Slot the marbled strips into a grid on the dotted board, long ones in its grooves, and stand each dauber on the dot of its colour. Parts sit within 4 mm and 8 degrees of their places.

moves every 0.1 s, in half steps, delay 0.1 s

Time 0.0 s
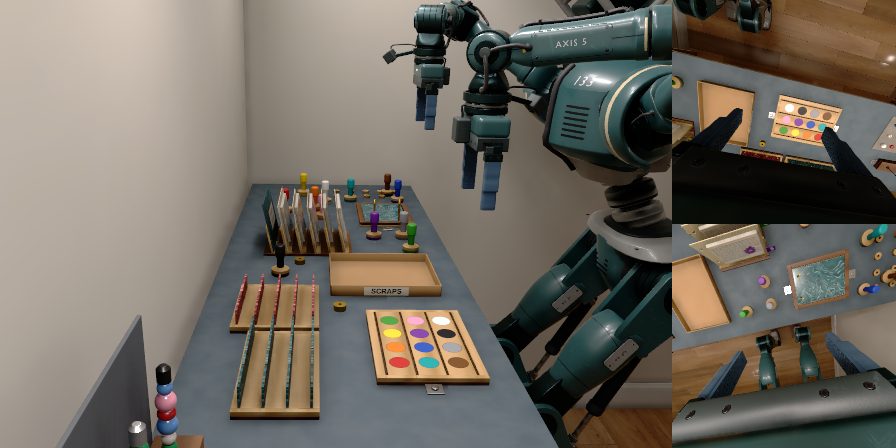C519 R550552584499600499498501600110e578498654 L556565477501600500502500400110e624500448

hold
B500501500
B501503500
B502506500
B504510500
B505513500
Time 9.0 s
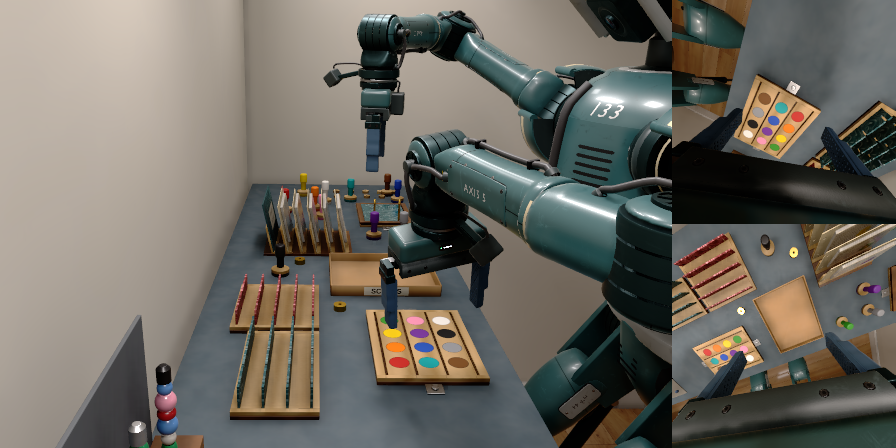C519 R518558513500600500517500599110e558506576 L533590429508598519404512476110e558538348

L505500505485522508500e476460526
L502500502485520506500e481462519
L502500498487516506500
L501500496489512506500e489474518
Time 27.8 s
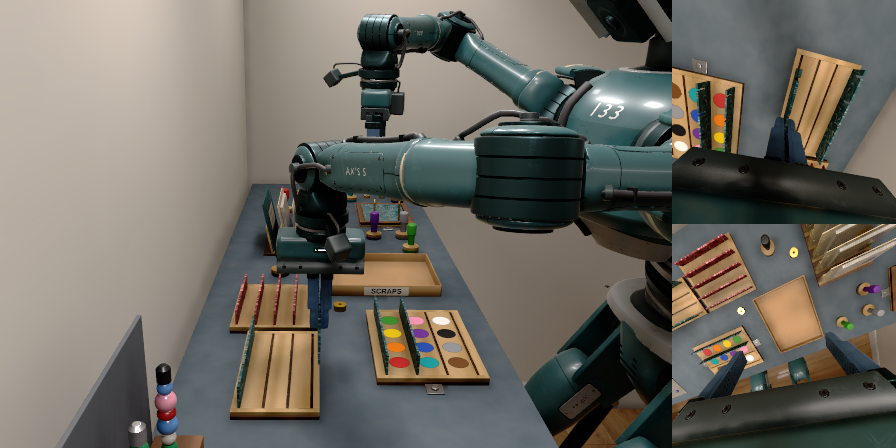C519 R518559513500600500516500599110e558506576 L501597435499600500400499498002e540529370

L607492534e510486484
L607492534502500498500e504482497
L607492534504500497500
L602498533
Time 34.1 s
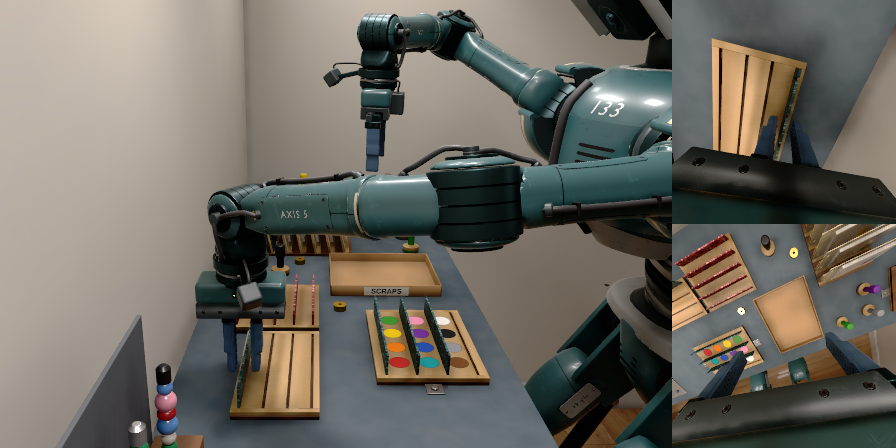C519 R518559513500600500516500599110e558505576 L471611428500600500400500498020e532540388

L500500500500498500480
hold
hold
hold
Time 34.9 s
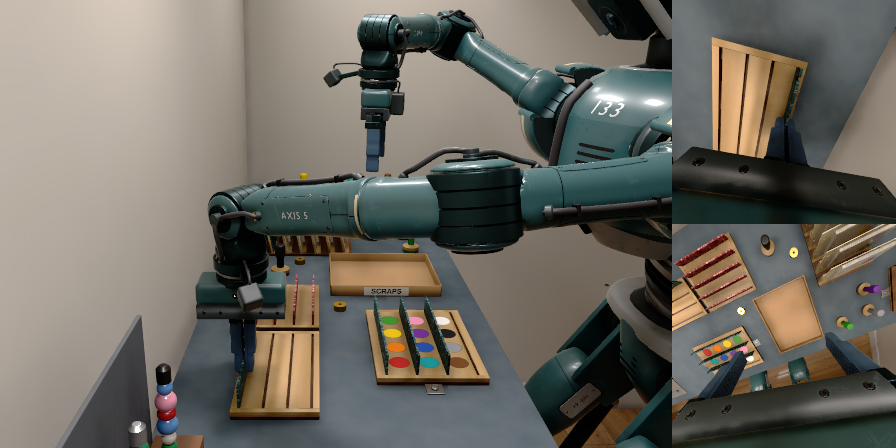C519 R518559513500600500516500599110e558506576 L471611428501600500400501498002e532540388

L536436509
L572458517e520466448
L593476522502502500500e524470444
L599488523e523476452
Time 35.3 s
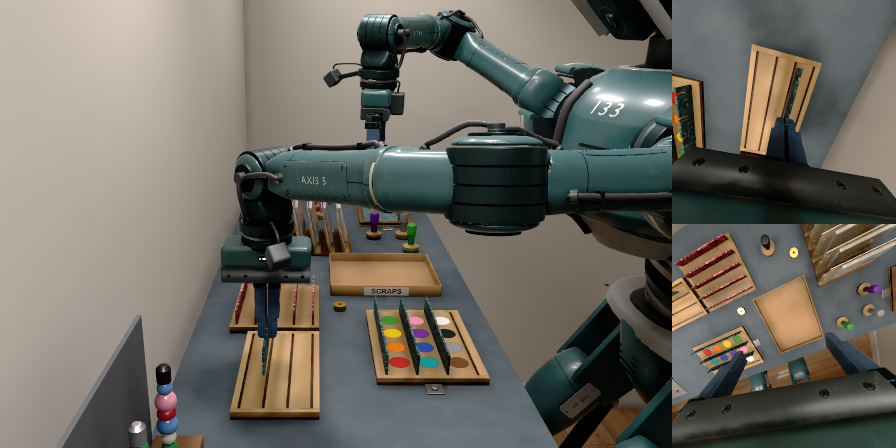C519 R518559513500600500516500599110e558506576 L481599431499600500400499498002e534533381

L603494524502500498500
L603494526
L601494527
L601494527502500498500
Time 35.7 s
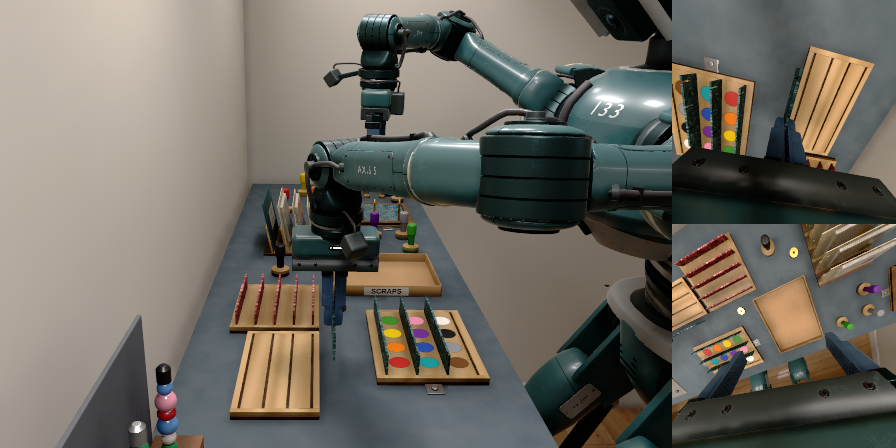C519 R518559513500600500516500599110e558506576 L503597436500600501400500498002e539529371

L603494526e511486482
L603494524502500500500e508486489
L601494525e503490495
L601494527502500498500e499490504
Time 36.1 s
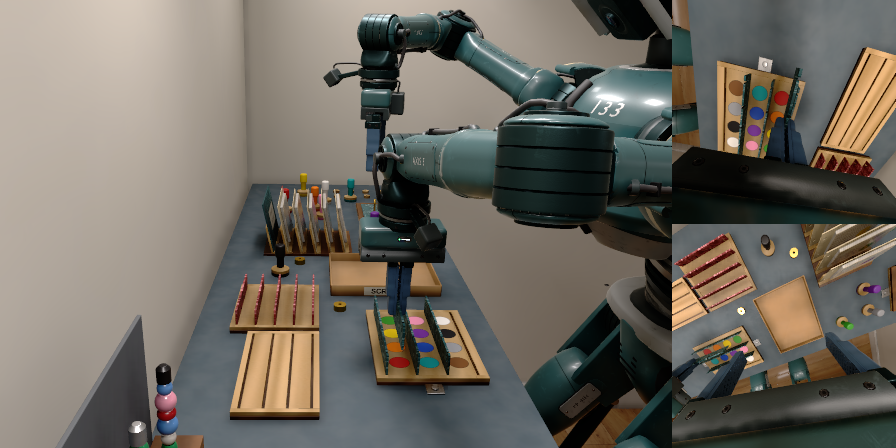C519 R518559513500600500516500599110e558505576 L525596441499600502400499498002e541527368

L601498527e492492515
L597506525502500498500e489496518
L576530518
L552550512
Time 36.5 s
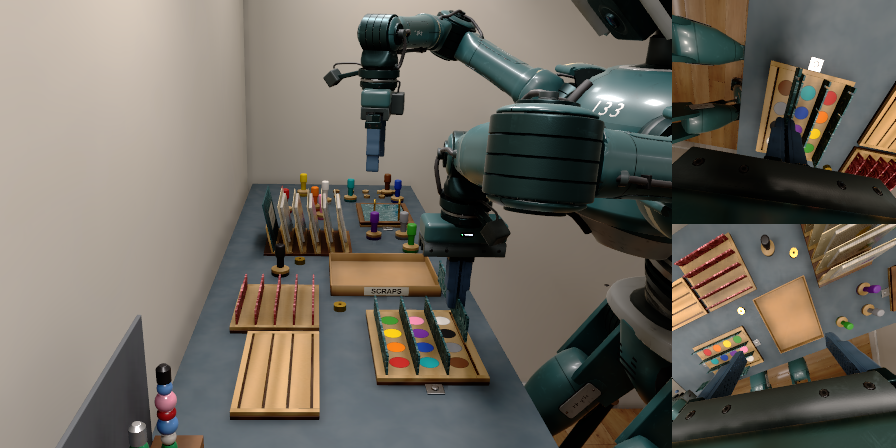C519 R518559513500600500516500599110e558506576 L546596446500600503400500498002e540525370

L527552506
L509540503
L500522500
hold
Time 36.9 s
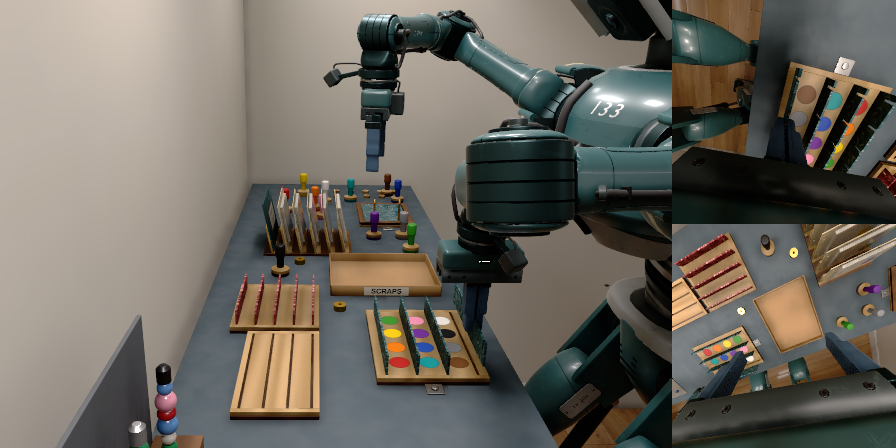C519 R518559513500600500516500599110e558506576 L551606447501600504400501498002e537531374

hold
hold
L497508505
L495514509
L497514509
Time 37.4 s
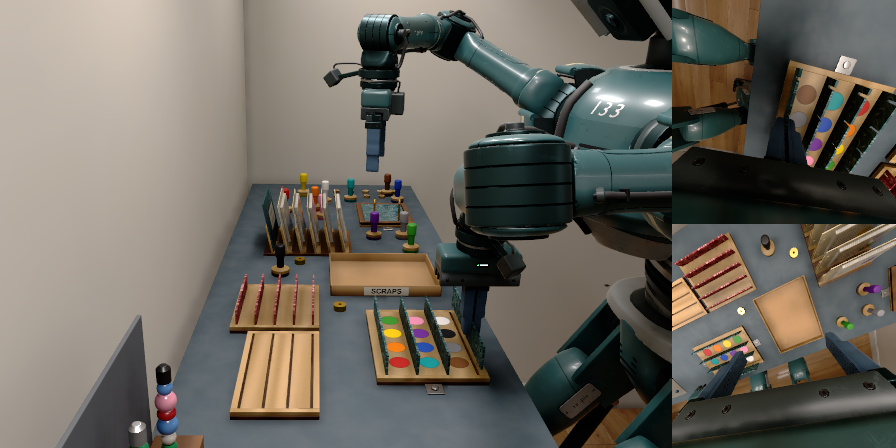C519 R518559513500600500516500599110e558506576 L551607448501600504400501498002e537532374

L499508504
L498504500
L496502501
L494502501
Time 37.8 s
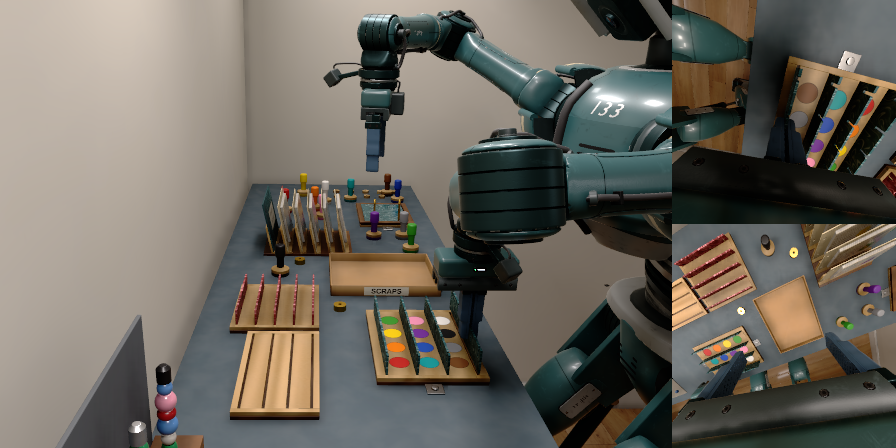C519 R518559513500600500516500599110e558506576 L550609449501600504400501498002e536534376

L496502499
L499502496
L501504494500502502500
L501504496498502502500
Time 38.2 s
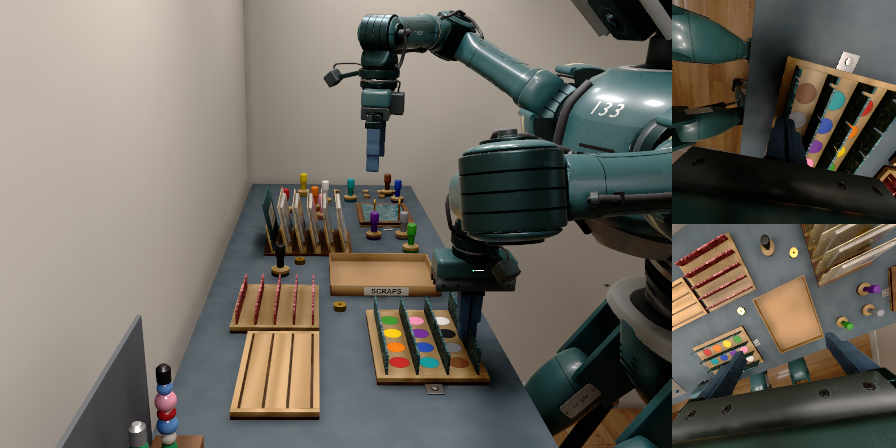C519 R518559513500600500516500599110e558506576 L550609448501600503400501498002e537534375

L502506498496500501500
L500506500496500499500
L500508500496500499500
hold
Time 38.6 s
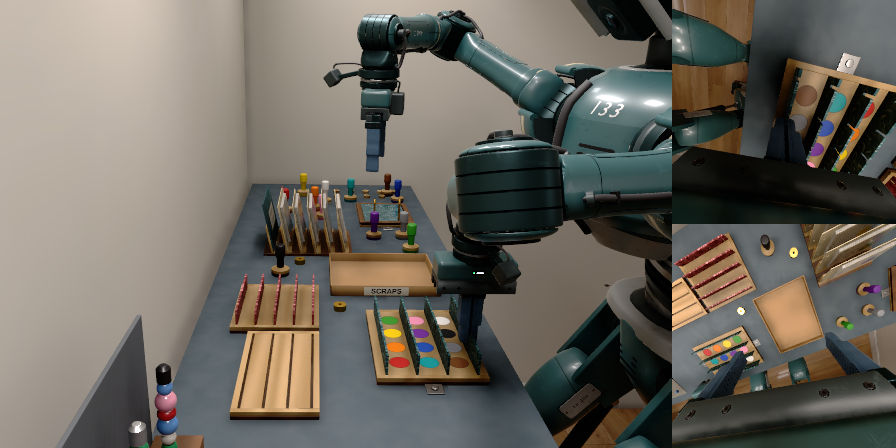C519 R518559513500600500516500599110e558506576 L550611448501600501400501499002e536534376

L500502500498500500500
hold
hold
L500500500500500500518
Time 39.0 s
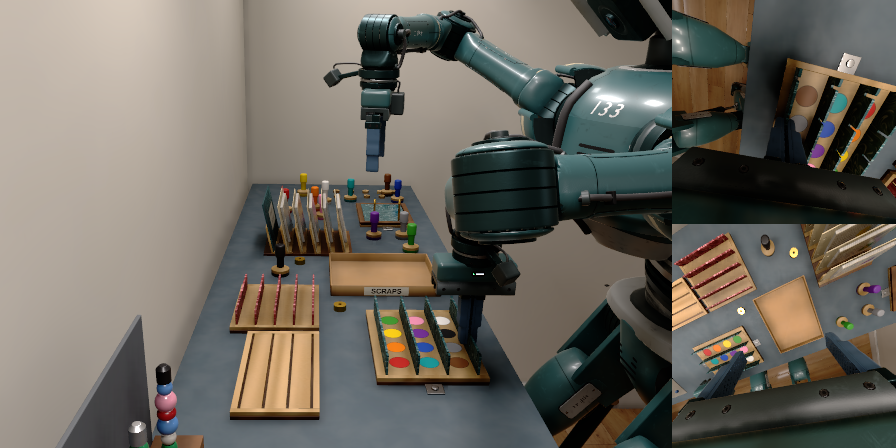C519 R518559513500600500516500599110e558506576 L550611448501600500400501499002e535534377

hold
hold
hold
hold
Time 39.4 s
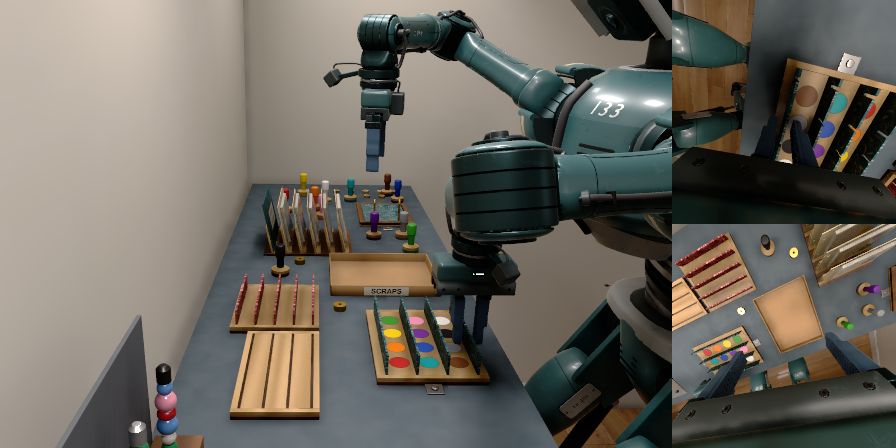C519 R518559513500600500516500599110e558506576 L550611448501600500400501498020e535534377

hold
hold
hold
R498502498500502500460 L500494500
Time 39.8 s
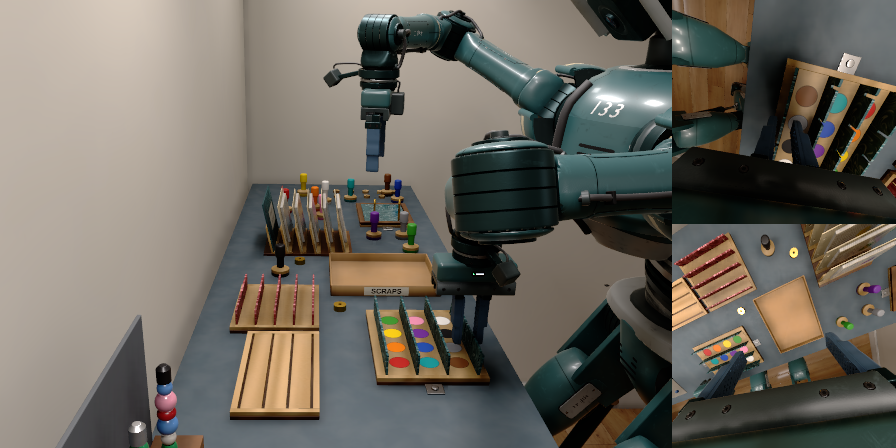C519 R518559513500600500516500599110e558506576 L550611448501600500400501498020e535534377

R493512491500512500460 L499466496
R485526482500522500460 L498438486
R480536477500530500460 L493438455
R478540473500534500460 L487454419e558468408
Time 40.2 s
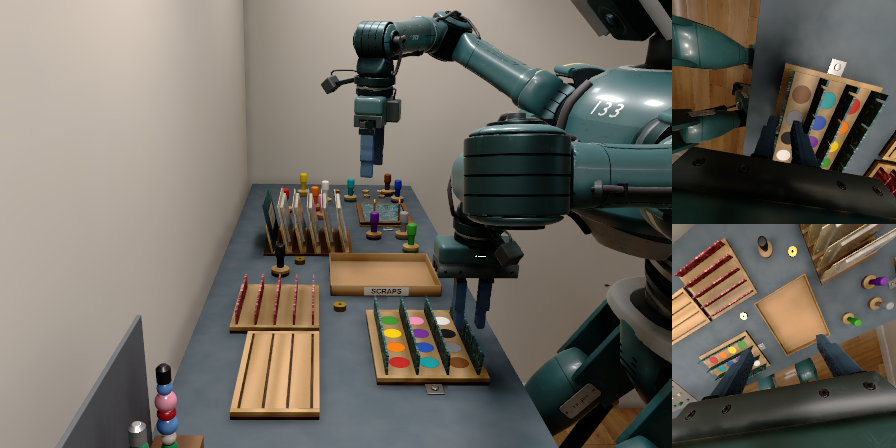C519 R515563510500600500531500595078e555506573 L549601444500600500400500498020e539528371

R477540471500536500460 L484466399e578478393
R475540471500536502460 L484470395500500500500e591490397
R476542473500536502460 L484474397e599500406
R475542471500536500500 L482474396
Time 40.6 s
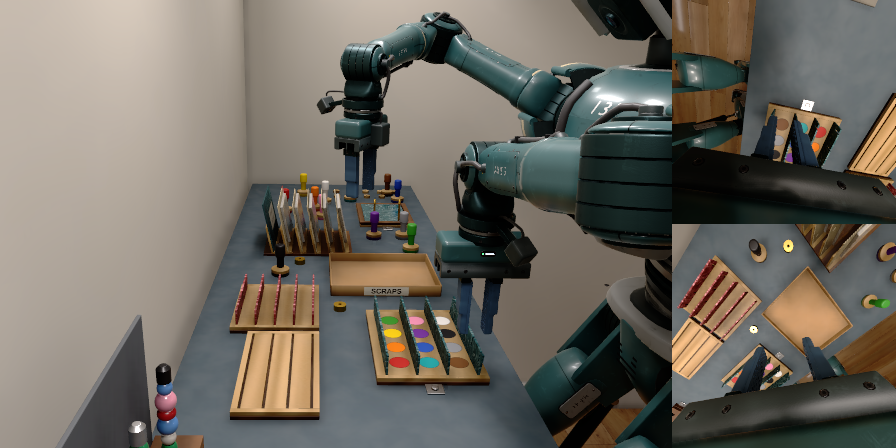C519 R510572503500600500555500583042e549507567 L545594422500600500400500498020e559526348

R477540471500536500500 L482474396
R477540471500536502500e475506468 L482472396
R478540473500536502500e476504465 L484474397
R478540473500534500500e476508465 L482474398
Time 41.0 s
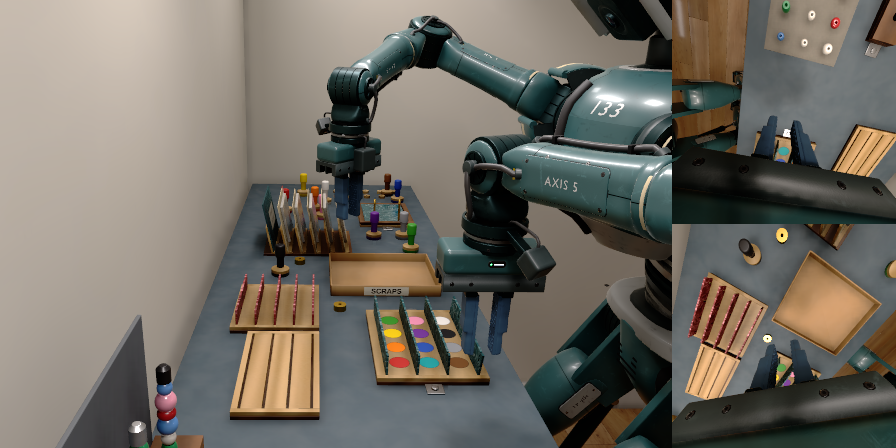C519 R505580498500600500574500568020e544509561 L542589402500600501400500498020e576528337

R475540471500534500500 L482474396
R475542471500536502500 L483474402
R477542471500536502500 L485478415
R477540471498536500500 L488484437
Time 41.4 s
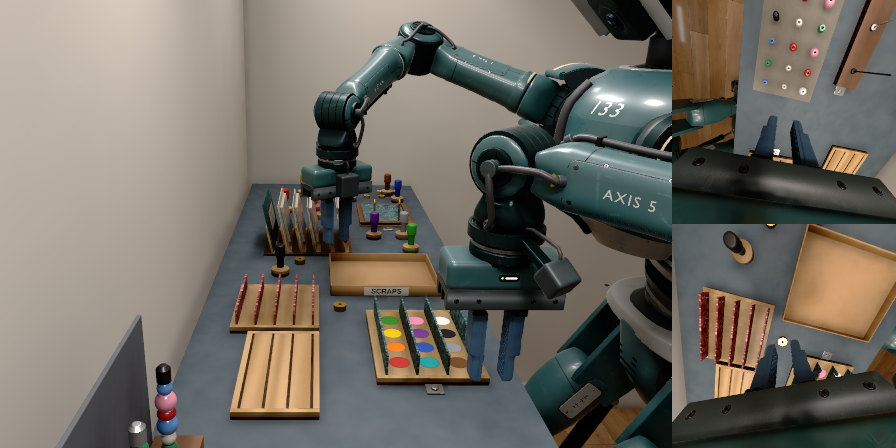C519 R500589492500600501589500545020e539511553 L538583380500600501400501498020e594533332

R476540473498536500500 L494492464
R478540473500536502500
R478540473500534502500
R478536475500532500500
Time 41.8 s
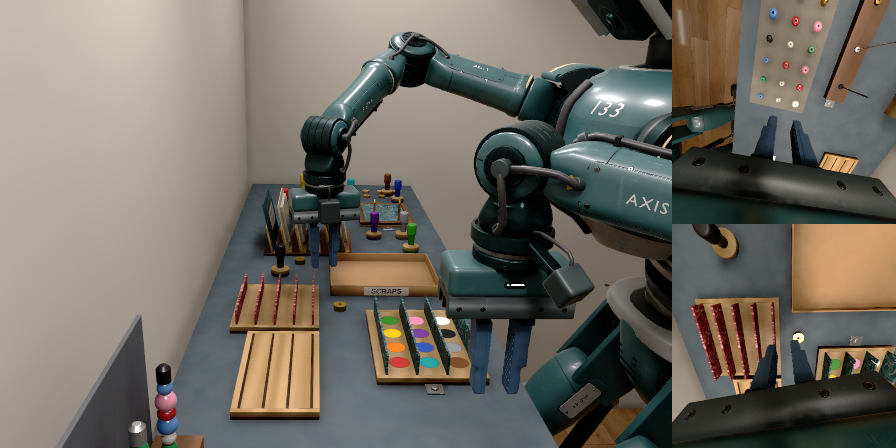C519 R495598486500600500598500520020e534516545 L537582374500600500400500498020e599535331

R483530480500526500500
R490522485500518502500
R495510493
R498502498500502500500
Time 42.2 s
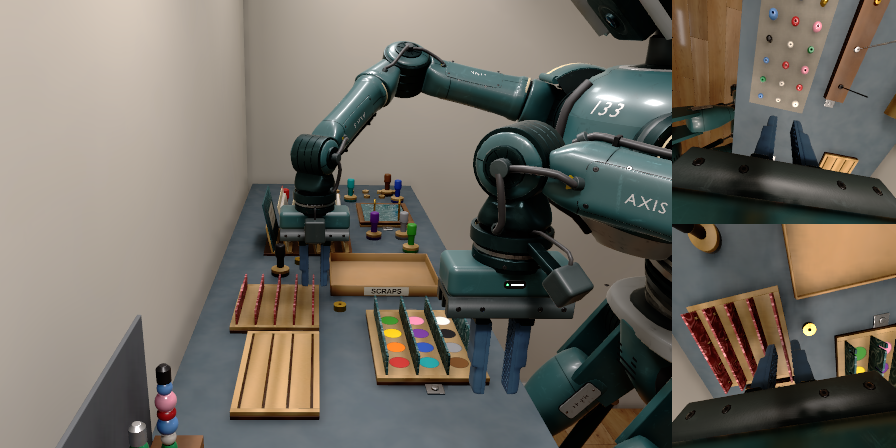C519 R492604482500600500600500502020e531520539 L537582374500600500400500498020e598535331

hold
R500500500
R500504500
R500516500
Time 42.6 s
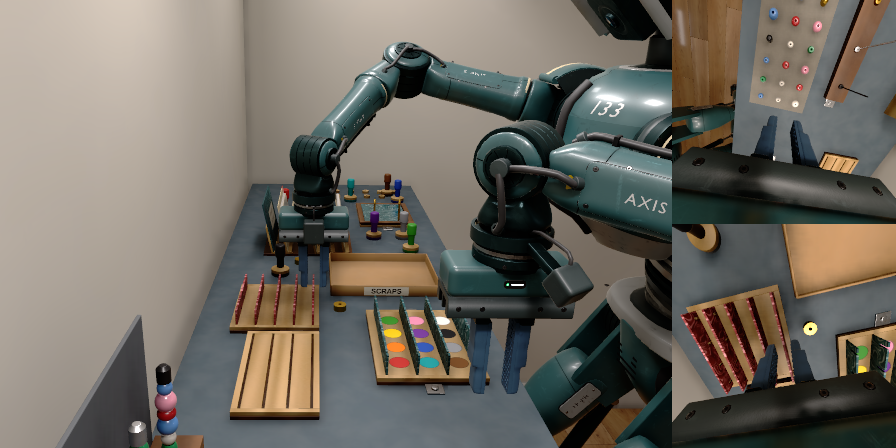C519 R492604482500600500600500502020e531521539 L537582374500600500400500498020e598535331

R500530498498500500500e497510494
R500534498
R500530500 L500500500500500502500
R500518500
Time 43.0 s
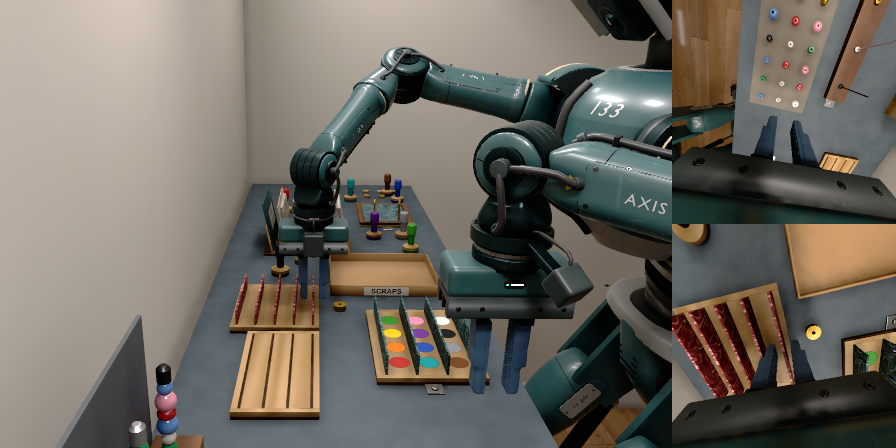C519 R491611482500600499600500502020e530524537 L537582374500600500400500498020e599535331

R500506500
hold
R500500500500500500480
hold
hold
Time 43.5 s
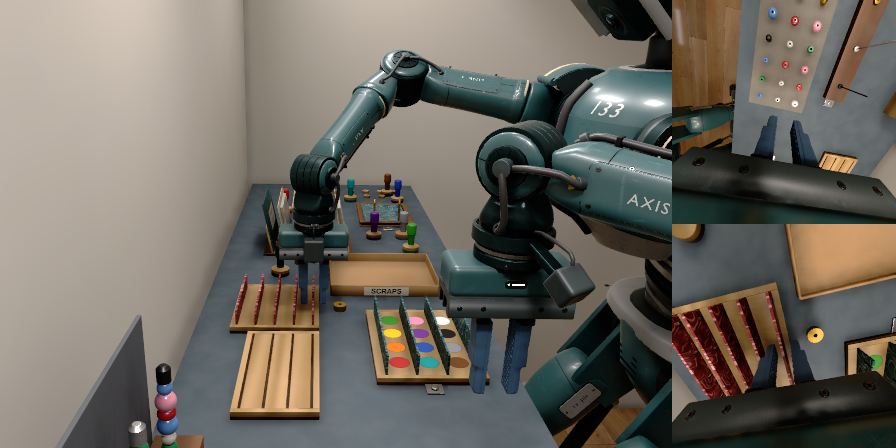C519 R491611482500600499600500502015e530524537 L537582374500600500400500498020e599535331

hold
hold
hold
R500464500
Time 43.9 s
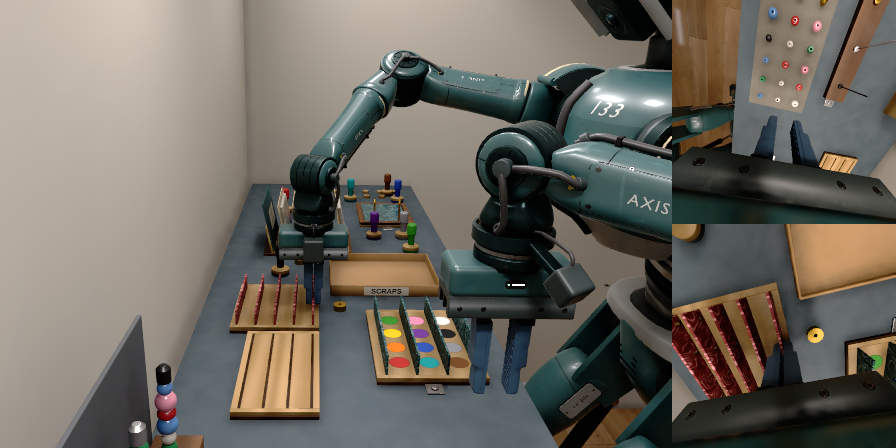C519 R491611482500600499600500502002e530524537 L537582374500600500400500498020e599535331

R504434497500498500500
R517442489500484502500
R527468482500470500500
R532486475500464500500 L498500500
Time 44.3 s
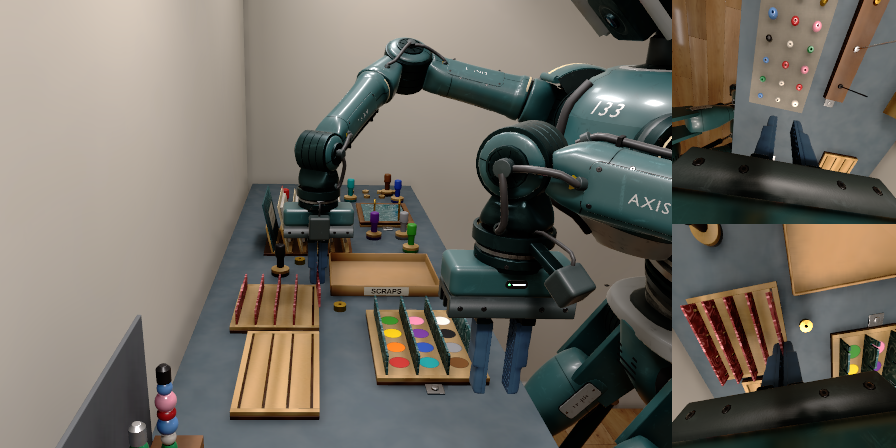C519 R494601480499600499599501510002e532519539 L537582374500600500400500498020e599535331

R534494474500462500500
R534496474500462500500
R535496476500462498500
R535498476500462498500
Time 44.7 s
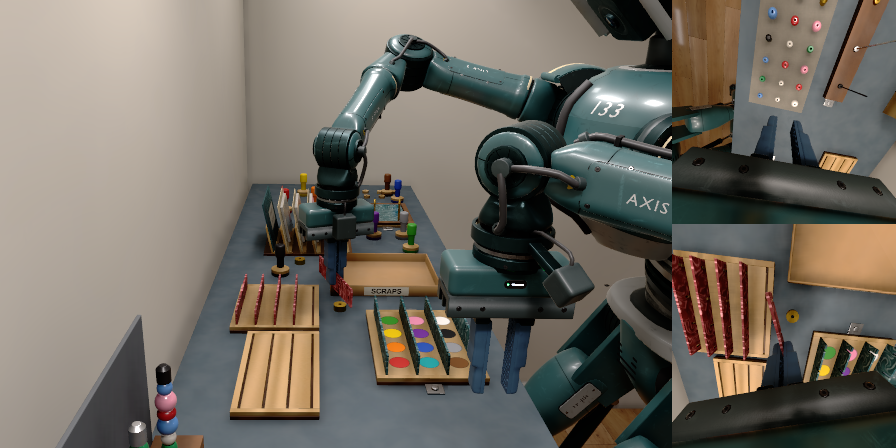C519 R501599475499600499593501538002e532517538 L537582374500600500400500498020e599535331

R534498474500464500500e500492486
R534498474500464500500
R534496474500462500500
R533498477500462498500
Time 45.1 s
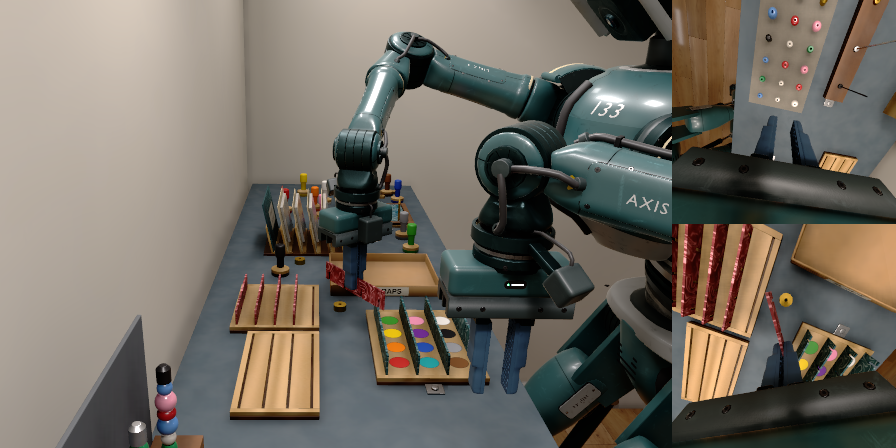C519 R510599469500600499576501565002e532516535 L537582374500600500400500498020e599535331

R533498477500464498500
R534498474500464500500
R534496474500464500500
R534496474500462500500
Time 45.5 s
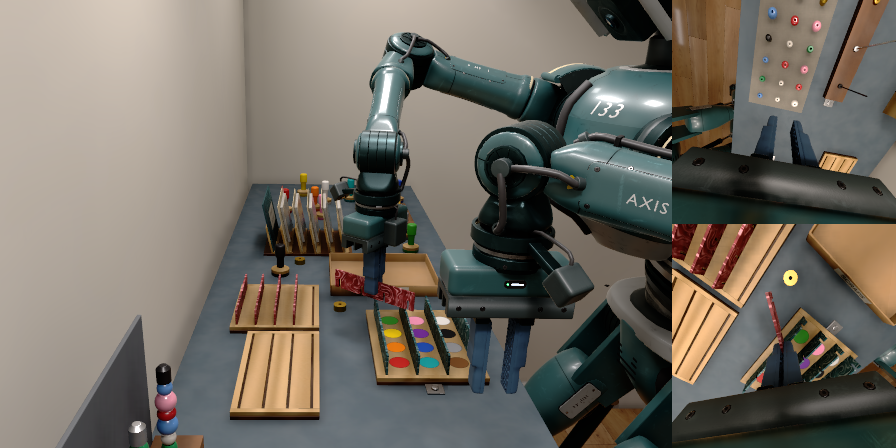C519 R517598463500600500555500583002e531516532 L537582374500600500400500498020e599535331

R534496474498462500500
R535498476500464500500
R535498476500464500500
R534496474500462500500e500492476
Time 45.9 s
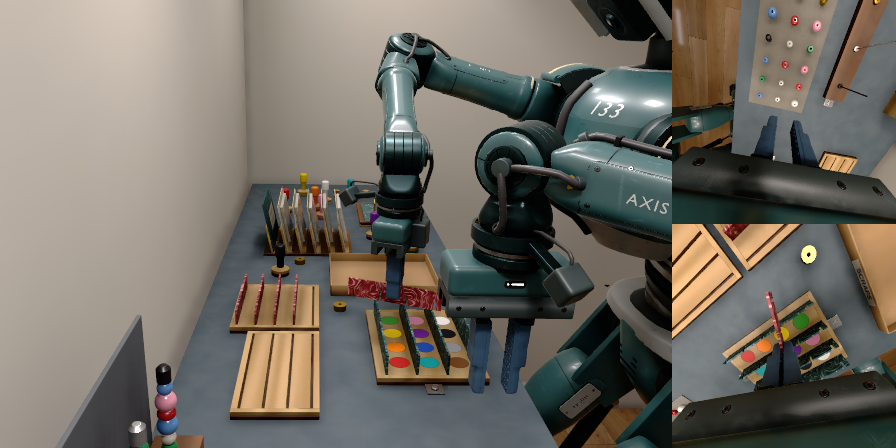C519 R525598458500600500529500596002e531516528 L537582374500600500400500498020e599535331

R533496477500464498500
R533500477500466498500
R529506479500468500500
R520514485500478500500
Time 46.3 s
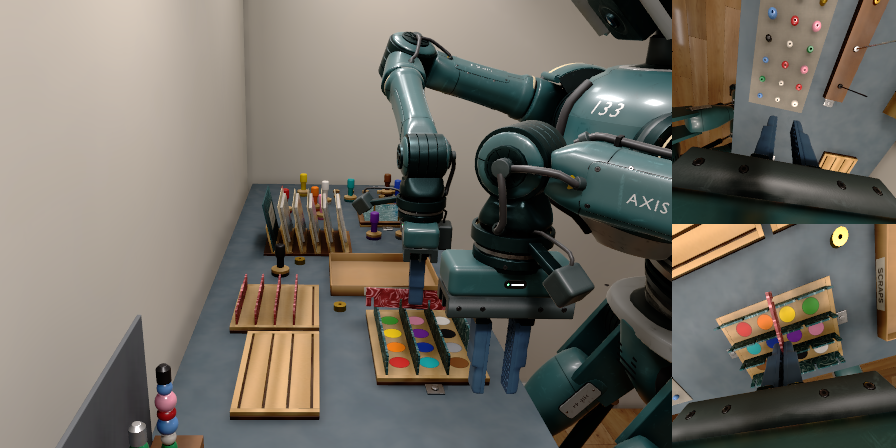C519 R532598453500600500503500600002e531516523 L537582374500600500400500498020e599535331

R513520492500488500500
R506516497
hold
R500500500498500500500
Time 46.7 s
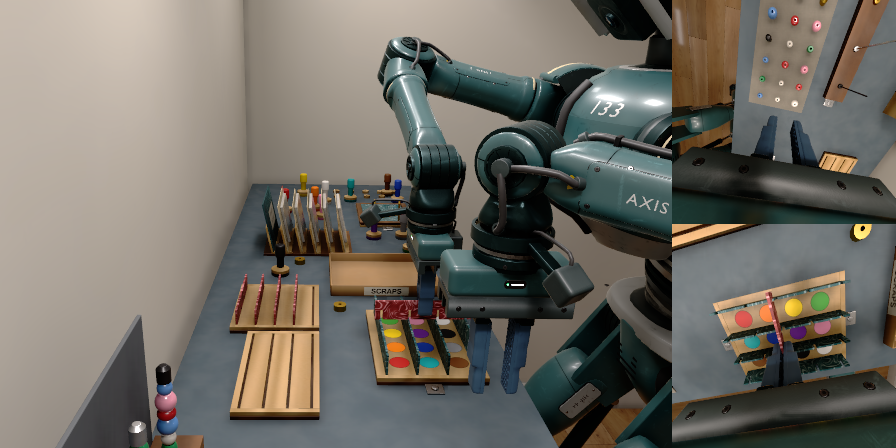C519 R533601452500600500498500600002e530518521 L537582374500600500400500498020e599535331

hold
hold
R501504504
R501508508
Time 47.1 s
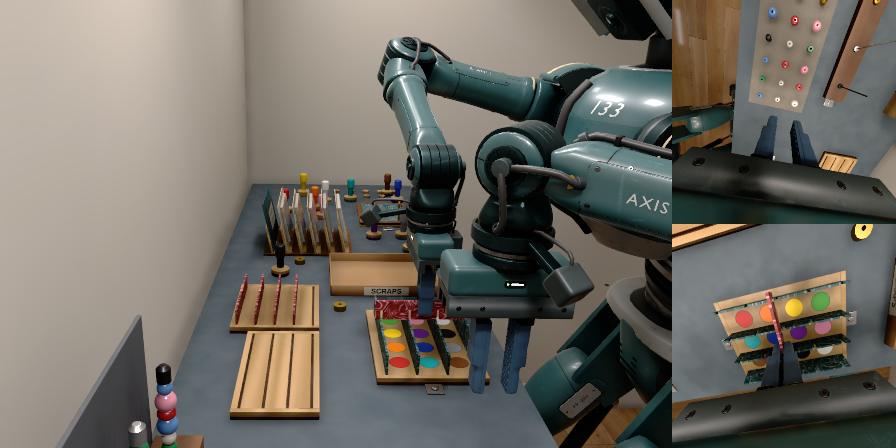C519 R534601452500600499498501600002e530518522 L537582374500600500400500498020e599535331

R501510506502502500500
R500514502
R500520500
R500522500
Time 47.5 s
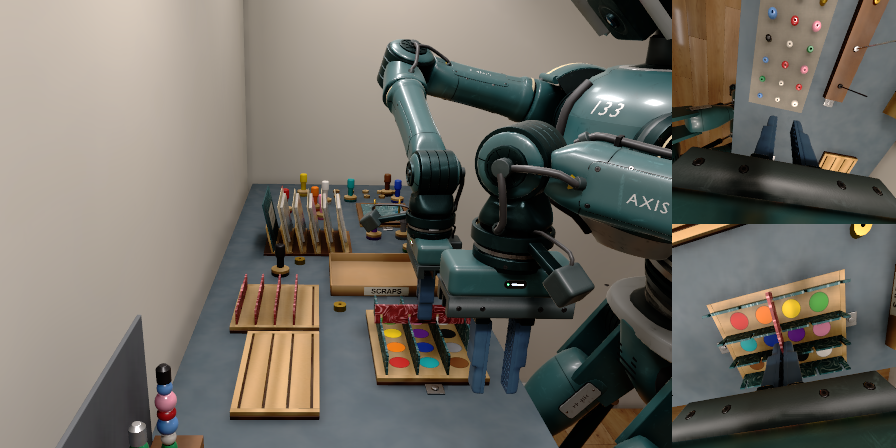C519 R534604453501600500499500600002e530519522 L537582374500600500400500498020e599535331

R500520500
R500514500
R500508500
R500504500500500502500
